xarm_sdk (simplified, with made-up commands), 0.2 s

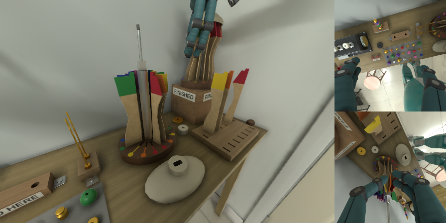R 471 -187 1063, -4 20 -98, -97 24 9, 9, tips 0 -13 145, 12 13 146, -12 13 146. L 340 322 1126, 1 -1 -100, 0 -100 1, 126, tips 0 75 145, 12 -74 147, -12 -74 147. Base. Head -19 27. Camera 194 -30 1053, 84 -29 -45, -32 -95 0
right.set_servo_cartesian([471.2, -186.7, 1062.6, 175.0, 10.6, -104.7])
right.set_gripper_position(61)
right.move_thumb(0.0, -13.4, 145.2)
right.move_index(11.5, 12.9, 146.4)
right.move_middle(-11.5, 12.6, 146.3)
left.set_servo_cartesian([340.1, 322.1, 1125.9, 179.7, -0.5, 0.1])
left.set_gripper_position(850)
left.move_thumb(0.0, 75.1, 145.4)
left.move_index(11.5, -74.1, 146.5)
left.move_middle(-11.5, -74.1, 146.5)
base.move(0.0, 0.0, 0.0)
head.move(-18.9, 27.0)

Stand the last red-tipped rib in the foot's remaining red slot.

right.set_servo_cartesian([471.8, -214.8, 1063.5, 175.4, 10.1, -90.1])
right.set_gripper_position(66)
right.move_thumb(0.0, -13.5, 145.2)
right.move_index(11.5, 12.4, 146.9)
right.move_middle(-11.5, 11.8, 146.7)
left.set_servo_cartesian([340.0, 322.0, 1126.5, 179.7, -0.6, 0.1])
base.move(0.0, -0.1, 0.0)
head.move(-18.8, 26.9)
